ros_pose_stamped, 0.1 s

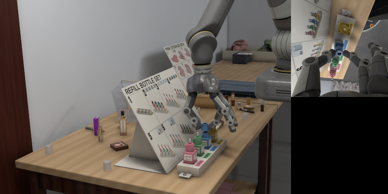R 281 345 117, -4 -1 -100, -99 -17 5, 21, tips 0 -24 175, 30 94 177, 0 20 178, -30 95 176. Base. Camera -167 1629 543, 45 -86 -24, -89 -46 -3
pose: {position: {x: 0.2814, y: 0.3451, z: 0.1169}, orientation: {x: 0.763, y: -0.646, z: -0.014, w: 0.018}}
gripper: {position: 0.0209}
thumb: {thumb_x: 0.0000, thumb_y: -0.0242, thumb_z: 0.1754}
index: {index_x: 0.0303, index_y: 0.0944, index_z: 0.1766}
middle: {middle_x: 0.0000, middle_y: 0.0200, middle_z: 0.1777}
ring: {ring_x: -0.0303, ring_y: 0.0945, ring_z: 0.1760}
base: {forward: 0.0000, left: 0.0000, turn_left: 0.000}

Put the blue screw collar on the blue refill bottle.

pose: {position: {x: 0.2816, y: 0.3453, z: 0.1111}, orientation: {x: 0.761, y: -0.649, z: -0.014, w: 0.017}}
gripper: {position: 0.0063}
thumb: {thumb_x: 0.0000, thumb_y: -0.0140, thumb_z: 0.1717}
index: {index_x: 0.0303, index_y: 0.0940, index_z: 0.1764}
middle: {middle_x: 0.0000, middle_y: 0.0045, middle_z: 0.1717}
ring: {ring_x: -0.0303, ring_y: 0.0948, ring_z: 0.1759}
base: {forward: -0.0002, left: 0.0000, turn_left: 0.000}
